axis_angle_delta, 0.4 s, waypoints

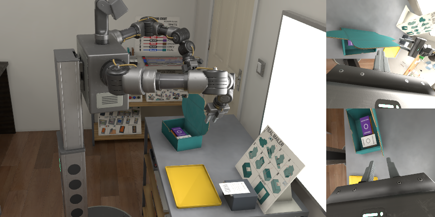R 569 -161 1008, -4 44 -90, 100 4 -3, 34. L 566 73 1116, 2 -57 -82, 3 -82 57, 0. Base. Camera -245 -1581 1821, 33 84 -43, 94 -34 5

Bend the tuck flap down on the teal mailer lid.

right position: 0.9 0.1 0.0; rotation: -0.84 -0.46 -0.28 0.3
left position: 0.5 -0.7 0.2; rotation: -0.08 -0.78 0.62 0.5
base: 0.0 0.0 0.0
